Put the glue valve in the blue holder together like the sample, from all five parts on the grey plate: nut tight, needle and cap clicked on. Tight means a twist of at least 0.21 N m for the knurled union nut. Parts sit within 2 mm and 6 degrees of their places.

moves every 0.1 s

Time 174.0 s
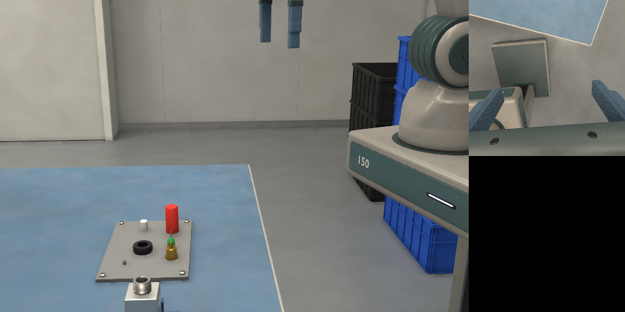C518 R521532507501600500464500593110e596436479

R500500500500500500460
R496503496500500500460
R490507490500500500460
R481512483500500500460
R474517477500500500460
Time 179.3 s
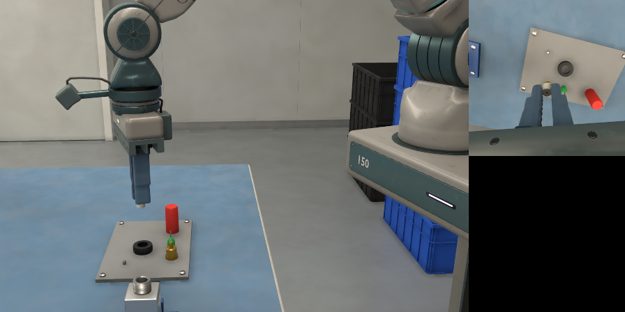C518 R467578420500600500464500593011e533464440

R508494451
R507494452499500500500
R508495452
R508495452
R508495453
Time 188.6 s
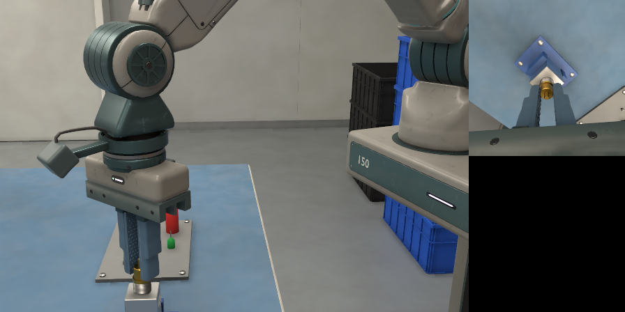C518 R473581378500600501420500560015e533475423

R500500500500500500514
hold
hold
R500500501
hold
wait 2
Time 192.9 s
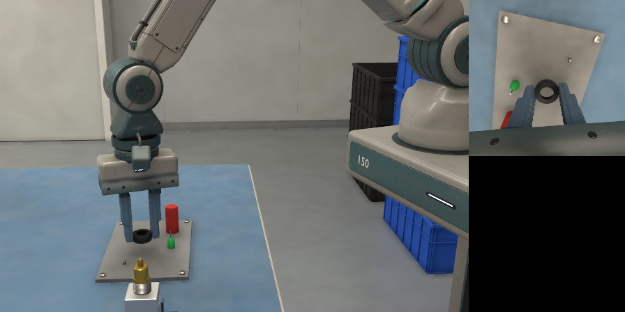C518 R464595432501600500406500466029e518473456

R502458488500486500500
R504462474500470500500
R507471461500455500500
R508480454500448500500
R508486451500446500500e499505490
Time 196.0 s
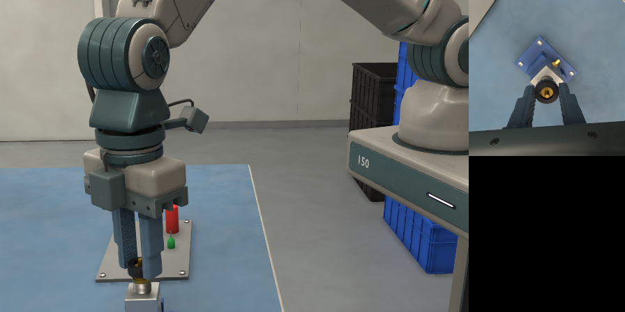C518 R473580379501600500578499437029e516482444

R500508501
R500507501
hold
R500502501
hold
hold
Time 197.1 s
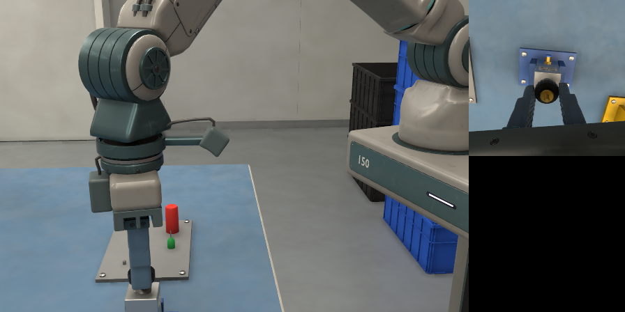C518 R473582379501600500511500401029e519480439

R500503501501557500500
R500503501501557500500
R500503501501557500500
R499503501501557500500
R499503501501558500500
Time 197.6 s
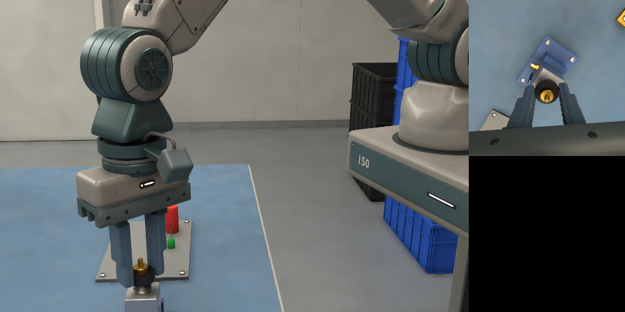C518 R473582379501600500418501442029e525477432

R499503501501558500500
R499503501501557500500
R498503501501557500500
R498503501501557500500
R498503501500557500500
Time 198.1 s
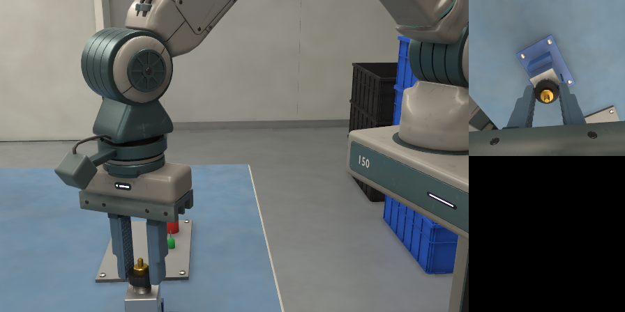C518 R473582379501600501410501544029e531476425

R498503501500558500500e513502483
R497503502501558501500
R497503502501557501500
R497503502501557500500
R497503502501558501500
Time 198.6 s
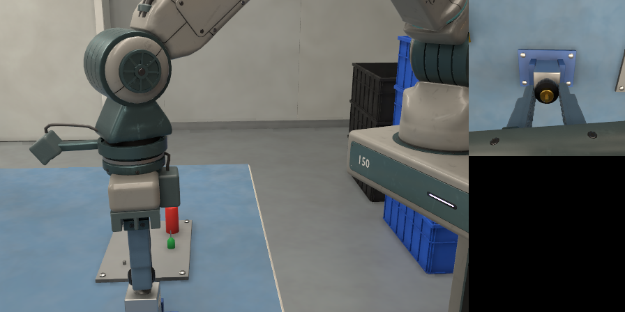C518 R474583378502600500496500600029e538477416

R497503503501558501500
R496503503501557501500
R496503504501557501500
R496503504501558501500
R497503504501558501500
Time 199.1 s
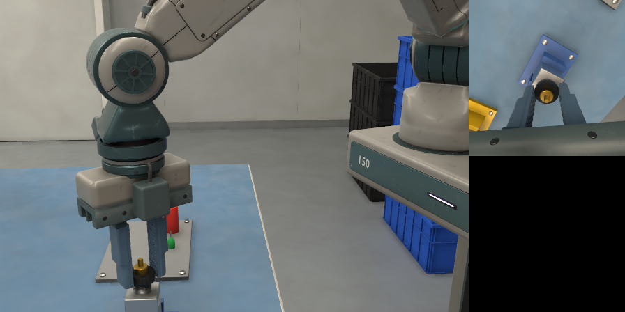C518 R474583378501600500586499551029e543480409

R496503505502558501500
R496503505502558500500
R497503505501557501500
R497503505501557501500
R497503505502558500500
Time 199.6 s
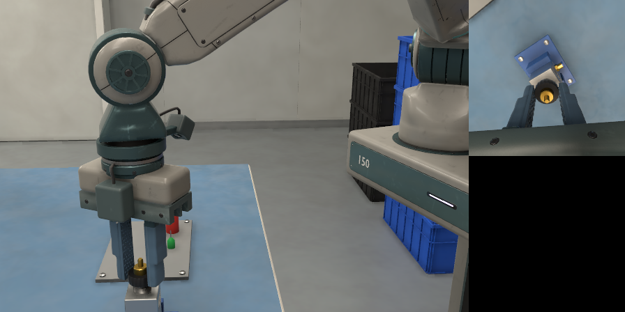C518 R474583378501600499586499449029e548485403

R497503505502558500500
R497503505502553501500e509514487
R497503505502533501500e506511490
R497502505501513501500
hold
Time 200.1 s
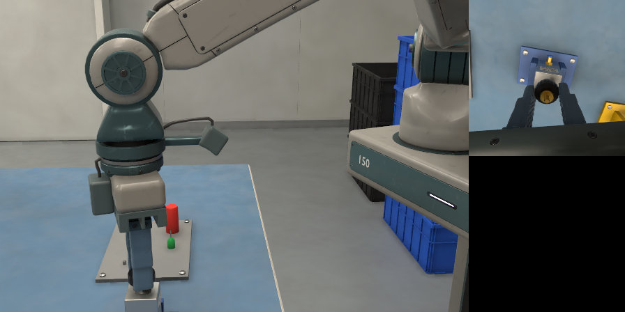C518 R474583378501600500531499405029e551489398

hold
R497502505502500500514
R497502505502500500509
hold
R499501501500500501500
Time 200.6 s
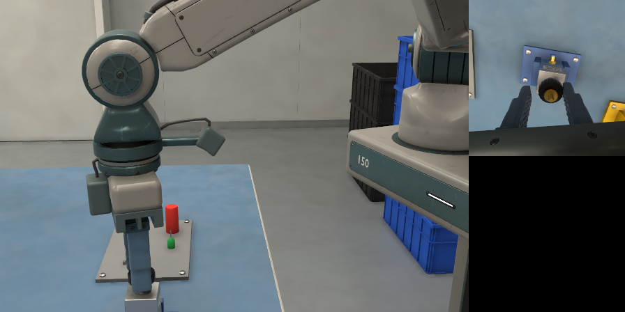C518 R473583379502600501530500405039e551490398

R499501502500496501500
R500501501500476500500
R501501501501455500500
R500500501500445500500
R500500501500443499500
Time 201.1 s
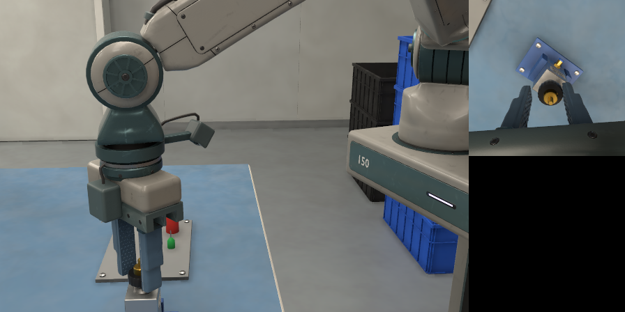C518 R473583378501600501577500436038e549486401

R500499501500443500500
R500499501500443500500
R500499501500444499500e492493511
R500500500500444499500
R500500499499443499500
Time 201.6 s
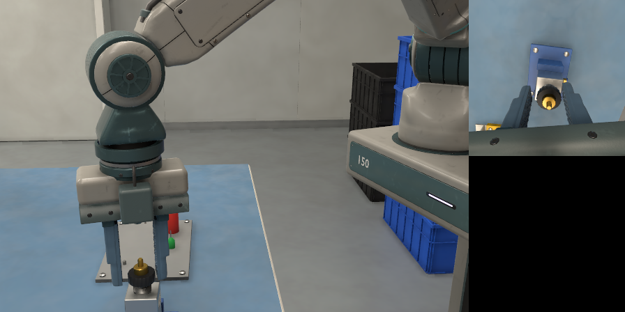C518 R473583379501600501593499537038e544482408

R500499500499443499500
R500499500500444500500
R500500499500444500500
R501500499500443499500
R500500500499443499500
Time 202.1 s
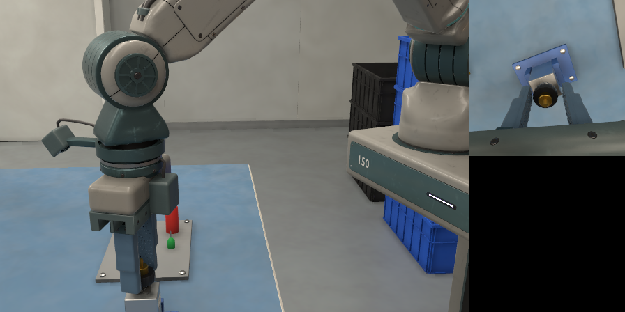C518 R473583379501600501512499599038e538478415

R500499500499444500500
R500499500500444500500
R501500500500443500500e491499511
R500500500500444499500
R501500500500444499500
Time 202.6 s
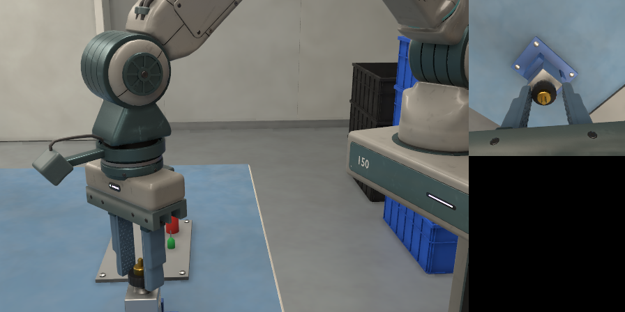C518 R473583379501600501418500558038e532477423

R500500500500443500500
R500500500500443500500
R500499500500444500500
R500500500499444499500
R501500500499444499500
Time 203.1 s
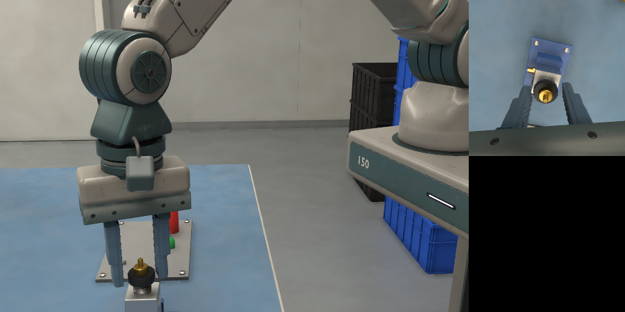C518 R473583379501600501411501455038e526477431

R500500500500444500500
R500500500500443500500
R500500499499443500500
R500500500499444500500e491503511
R501500500500444500500
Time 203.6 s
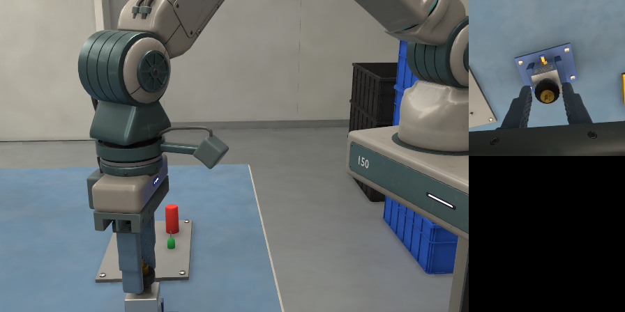C518 R473583379501600501497501400038e520479438

R501499500500444500500
R500499500500444500500
R500500500500447500500
R500500500500467500500e491508511
hold
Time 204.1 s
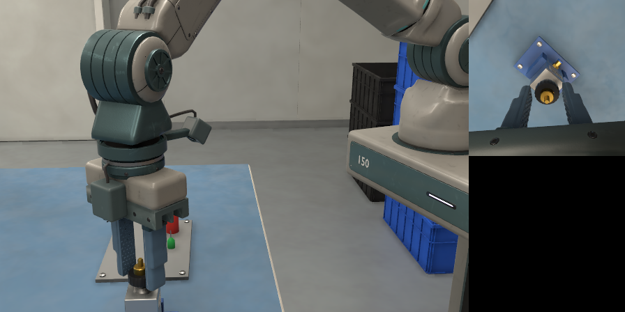C518 R473583379500600501578501437038e515483444

R500500500500499499500
hold
hold
hold
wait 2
R501499500
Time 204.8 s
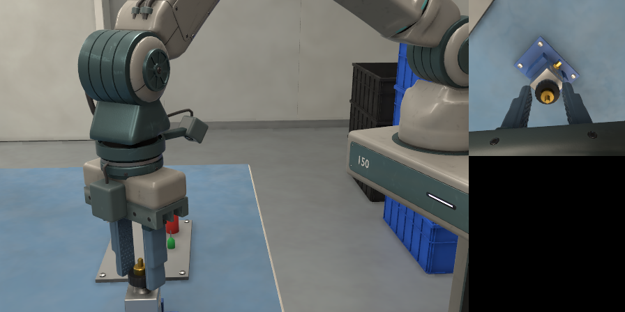C518 R473583379501600501578500438038e514484444

hold
hold
hold
R500500500500500500462
hold
hold
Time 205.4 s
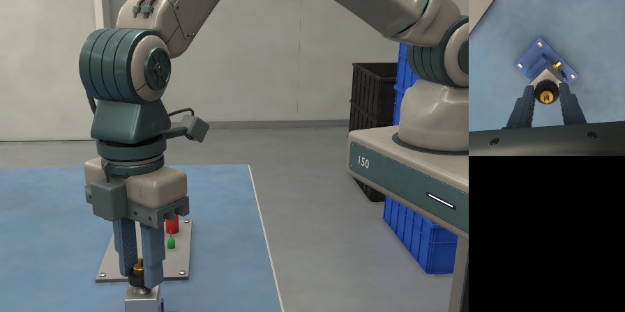C518 R473583379501600501578500438030e514483444

hold
R500500500500504500500
R500500500500524500500
R500500500500545500500
R500501500500554501500
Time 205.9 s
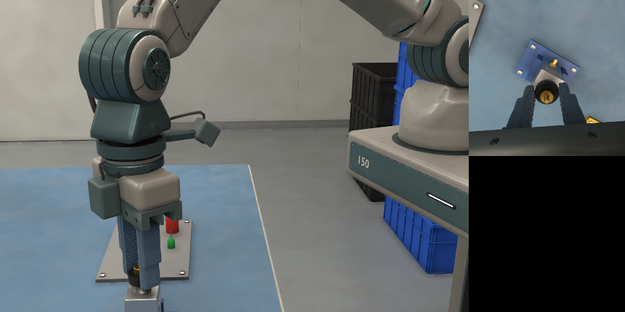C518 R473583379501600501552500414030e516482442

R500501500500556501500
R500501500500556500500
R500501500501556500500
R500501500501557500500
R500501500501557500500
